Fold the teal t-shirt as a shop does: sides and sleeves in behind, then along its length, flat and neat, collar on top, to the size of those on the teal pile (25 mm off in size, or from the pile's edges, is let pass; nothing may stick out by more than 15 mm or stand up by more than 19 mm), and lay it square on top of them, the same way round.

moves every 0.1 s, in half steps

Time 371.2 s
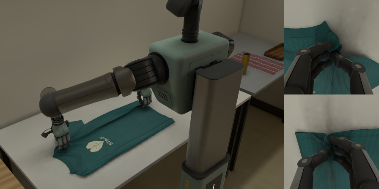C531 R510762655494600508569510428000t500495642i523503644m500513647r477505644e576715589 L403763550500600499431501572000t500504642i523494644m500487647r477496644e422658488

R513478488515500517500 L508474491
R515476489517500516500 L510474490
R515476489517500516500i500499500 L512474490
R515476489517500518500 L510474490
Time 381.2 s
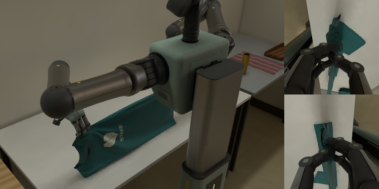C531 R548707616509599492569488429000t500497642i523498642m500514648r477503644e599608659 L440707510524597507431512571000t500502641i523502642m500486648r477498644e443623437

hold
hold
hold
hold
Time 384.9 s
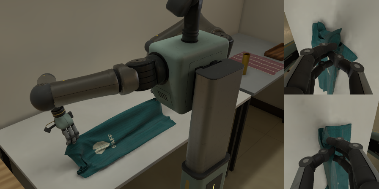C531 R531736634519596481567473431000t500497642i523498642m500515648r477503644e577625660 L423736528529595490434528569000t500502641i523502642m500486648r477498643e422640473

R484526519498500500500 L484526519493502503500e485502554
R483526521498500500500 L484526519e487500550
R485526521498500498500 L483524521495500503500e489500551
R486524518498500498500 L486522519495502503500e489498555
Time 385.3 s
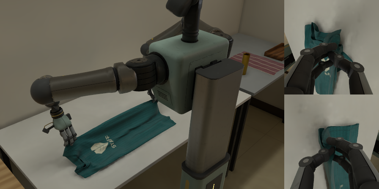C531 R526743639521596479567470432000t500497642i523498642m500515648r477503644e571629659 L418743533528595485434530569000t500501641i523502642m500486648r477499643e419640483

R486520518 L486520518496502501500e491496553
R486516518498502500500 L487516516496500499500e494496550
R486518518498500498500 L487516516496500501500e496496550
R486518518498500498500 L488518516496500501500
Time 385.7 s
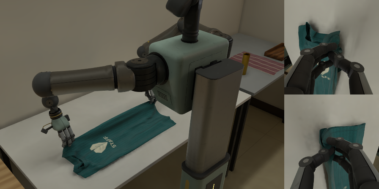C531 R523748642522595478566468432000t500497642i523498642m500515648r477503644e566632657 L414748537528594482435532568000t500501641i523502642m500486648r477499643e418639493

R486518518 L486518518496502499500
R488518518498500500500 L487518516496502499500
R486516518498500498500 L486516518496500501500
R486518518498500498500 L488516518496500501500
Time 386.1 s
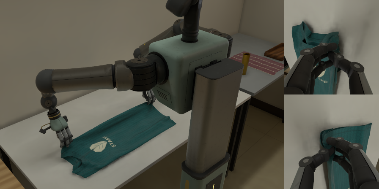C531 R519752646524594476565466432000t500497642i523498642m500515648r477503644e560636655 L410752541528594479435535568000t500501641i523502642m500486648r477499643e418641503

R487518516498500500500e474532486 L488516518496502501500
R487516516498500500500e472534486 L487518516496502501500
R488518518498500498500 L487518516496500501500
R488518518498500498500 L487518516496500501500
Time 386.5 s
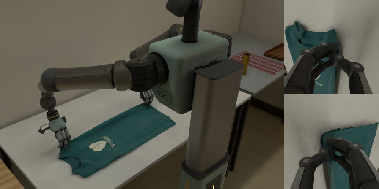C531 R515756650525593474565464433000t500497642i523498642m500515648r477503644e554642651 L407756545528593475436537567000t500501641i523502642m500486648r477499643e419645512

R487516516498500498500 L486518518496502499500
R486518518498500498500 L486518518496502499500
R488518518498500498500 L488516516496500501500
R491512514 L491512512
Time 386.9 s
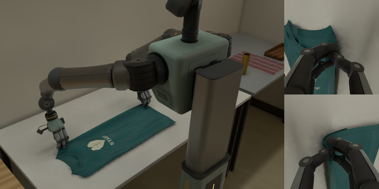C531 R512761654527592472564461434000t500497642i523498642m500515648r477503644e546647645 L403761549528592472436539566000t500501641i523502642m500486648r477499643e423650524

R492508509 L492508509
R494506509 L494504507
R496504507 L494504507
R499502504
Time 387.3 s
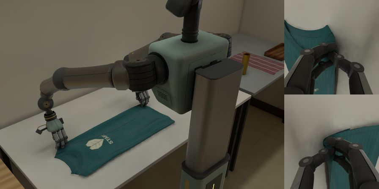C531 R509762656527592472564461434000t500497642i523498642m500515648r477503644e541651641 L401763551528592472436539566000t500501641i523502642m500486648r477499643e425652529

hold
hold
L504496499
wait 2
R506498499
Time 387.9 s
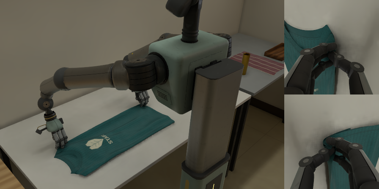C531 R509763656527592472564461434000t500497642i523498642m500515648r477503644e541651641 L401763551527592472436539566000t500501641i523502642m500486648r477499643e426653530

R507496497
R507496497 L505496497
hold
hold
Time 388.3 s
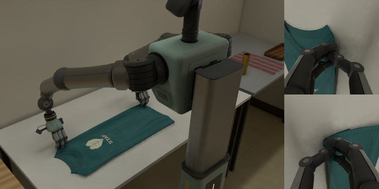C531 R509762656527592473564461434000t500497642i523498642m500515648r477503644e541650641 L401763551527592472436539566000t500501641i523502642m500486648r477499643e425652529

hold
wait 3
R502502498502500502500 L504502501502500502500
R500506500503500505500 L503504505504500503500t500486492
R500502500t500510494i500503501m500486495r500497498 L504502503504500503500t500492496i500497502m500514495r500501500
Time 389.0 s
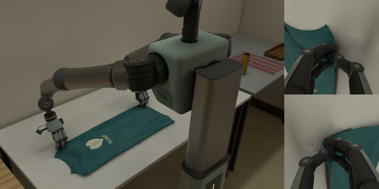C531 R509763656526593474565463433000t500497642i523498642m500515648r477503644e542650642 L401764552526593473436538567000t500501641i523502642m500486648r477499643e425653529

R500498500504500503500t500497500i500510503m500493497r500505501 L502498500504500503500t500504501i500489504m500506497r500493502
R502498500504500503500t500488502i500515504m500499498r500510502 L500496500504500503500t500513503i500485504m500501498r500488503
R502498500504500503500t500491503i500511504m500495499r500506502 L502494500504500503500t500510504i500491504m500505499r500492503
R502496500503500505500t500489503i500509503m500500499r500507502 L502494502503500505500t500513504i500492502m500501499r500492502
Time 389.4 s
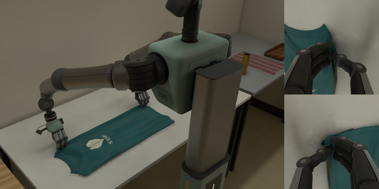C531 R508763657524594476565466433005t500490643i523509646m500512646r477510646e544650643 L400764552525594475435535568003t500509643i523491646m500488646r477490646e424651526

R502496500t500490502i500508501m500504500r500507501 Lt500511502i500493501m500496500r500493501
R504498501502500502500t500490501i500510500m500509500r500509500e502508498 L504496501504500503500t500511500i500490500m500491500r500491500
R502498500504500503500t500490500i500510500m500510501r500510500e506510501 L504496503504500503500t500510500i500489500m500489500r500490500
R502498498504500503500e508506502 L500496500504500503500
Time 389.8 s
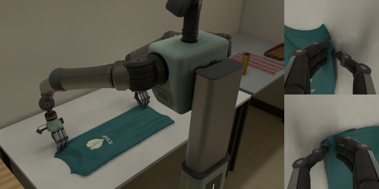C531 R508763658522595478566469432021t500480645i523519647m500519647r477518647e546649645 L400763553522595477434532568020t500520645i523482646m500482647r477482646e423650523

R502498498504500503500t500500499i500499500m500501500r500500499 L500496500504500503500t500501500i500499500m500499500r500499500
R502496500504500503500t500499500i500501500m500501500r500501500 L502496500504500503500t500502500i500499500m500498500r500499500
R500496502503500505500t500496500i500503500m500504500r500503500 L502496502504500503500t500504500i500497500m500497500r500497500
R500498502i500505500 L500496502503500505500t500504500m500496500
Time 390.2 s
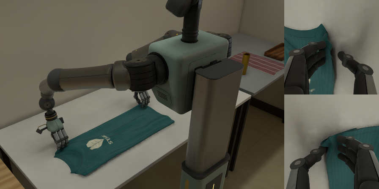C531 R507763658520596480567472431027t500477645i523521647m500522647r477521647e549648647 L399763553520596480434529569028t500524645i523478647m500478647r477478647e422649521

R501498504504500503500t500499500i500501500m500501500r500501500 L500496502t500501500i500499500m500499500r500499500
R494494507505500505500t500497500i500503500m500502500r500503500 L496494509505500505500t500503500i500497500m500497500r500497500
R489492512507500508500t500496500i500504500m500504500r500504500 L491492514507500506500t500504500i500496500m500496500r500496500
R487492514507500508500 L488490516507500508500
